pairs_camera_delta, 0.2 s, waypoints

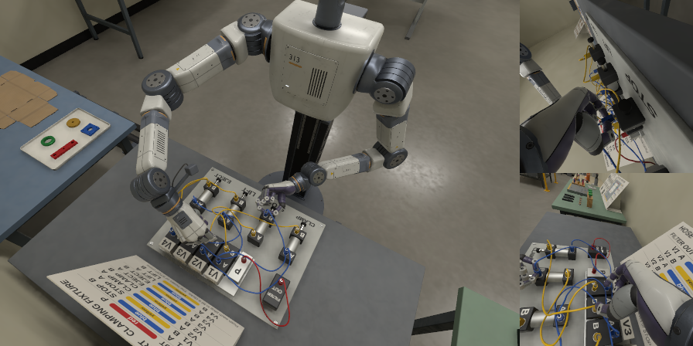R -149 167 786, 25 38 89, 56 69 -45, 21, tips 15 22 124, 16 72 125, 7 43 74, -10 40 66, -21 40 59. L 16 141 915, -39 87 -30, 92 35 -18, 2, tips 18 -34 107, 18 -56 110, 7 -45 62, -10 -43 55, -22 -42 51. Base. Camera 897, 3 -57 -82

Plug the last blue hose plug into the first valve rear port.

R: position x=+0 y=+0 z=-1 rotation rx=-0.1 ry=+0.5 rz=+0.3 grip=+1 thumb thumb_x=+0 thumb_y=+0 thumb_z=+0 index index_x=+0 index_y=+0 index_z=+0 middle middle_x=+0 middle_y=+0 middle_z=+0 little little_x=+0 little_y=+0 little_z=-1 | L: position x=+0 y=-4 z=-2 rotation rx=+0.0 ry=+0.2 rz=-0.3 grip=+7 thumb thumb_x=+0 thumb_y=+6 thumb_z=+0 index index_x=+0 index_y=-5 index_z=+0 middle middle_x=+0 middle_y=-1 middle_z=+0 ring ring_x=+0 ring_y=+0 ring_z=+1 little little_x=+1 little_y=+1 little_z=+0 | base forward=+0 left=+0 turn_left=+0.0
